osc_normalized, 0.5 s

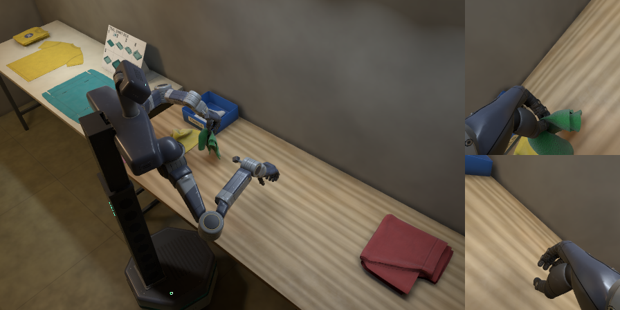R 466 -309 938, 5 2 -100, 94 34 5, 23, tips 15 28 124, 21 66 125, 4 66 126, -13 66 122, -27 68 110. L 420 81 978, -17 0 -99, -98 4 17, 3, tips 10 -34 125, 22 -51 126, 5 -53 126, -13 -49 122, -28 -49 109. Base. Camera -253 -1320 2305, 35 63 -69, 84 -53 -6

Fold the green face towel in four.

[0.000, 0.000, 0.000, 0.000, 0.000, 0.000, 0.51, 0.000, 0.000, 0.000, 0.000, 0.000, 0.000, 0.000, 0.000, 0.000, 0.000, 0.000, 0.000, 0.000, 0.000, 0.000, 0.000, 0.000, 0.000, 0.000, 0.000, 0.000, 0.99, 0.000, 0.000, 0.000, 0.000, 0.000, 0.000, 0.000, 0.000, 0.000, 0.000, 0.000, 0.000, 0.000, 0.000, 0.000, 0.000, 0.000, 0.000]
